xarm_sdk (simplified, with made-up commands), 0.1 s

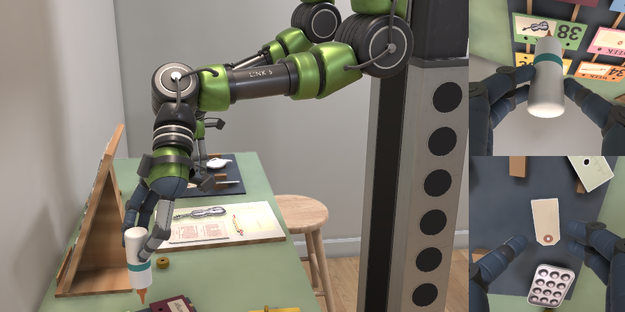R 368 -248 62, 0 0 -100, -16 99 0, 37, tips 0 -28 145, 12 26 147, -12 27 146. L 493 366 173, 41 14 -90, -33 94 0, 25, tips 0 23 145, 12 -19 146, -12 -20 146. Base. Camera 447 1049 540, -13 -93 -33, -99 15 -2
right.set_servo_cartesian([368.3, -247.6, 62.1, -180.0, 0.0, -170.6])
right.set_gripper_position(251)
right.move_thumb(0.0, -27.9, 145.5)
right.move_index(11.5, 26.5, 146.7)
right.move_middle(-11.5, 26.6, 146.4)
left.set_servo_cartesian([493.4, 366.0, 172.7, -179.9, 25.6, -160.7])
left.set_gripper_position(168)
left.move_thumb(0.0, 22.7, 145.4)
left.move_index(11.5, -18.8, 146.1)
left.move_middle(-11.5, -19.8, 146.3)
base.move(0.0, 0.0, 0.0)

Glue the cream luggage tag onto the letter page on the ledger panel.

right.set_servo_cartesian([368.1, -246.8, 35.7, -180.0, 0.0, -170.6])
right.set_gripper_position(256)
right.move_thumb(0.0, -28.2, 145.6)
right.move_index(11.5, 26.3, 146.6)
right.move_middle(-11.5, 26.4, 146.3)
left.set_servo_cartesian([493.5, 365.9, 172.9, -179.9, 25.6, -160.7])
left.set_gripper_position(66)
left.move_thumb(0.0, 7.9, 140.9)
left.move_index(11.5, -7.8, 142.1)
left.move_middle(-11.5, -6.8, 141.3)
base.move(-0.1, 0.0, 0.0)
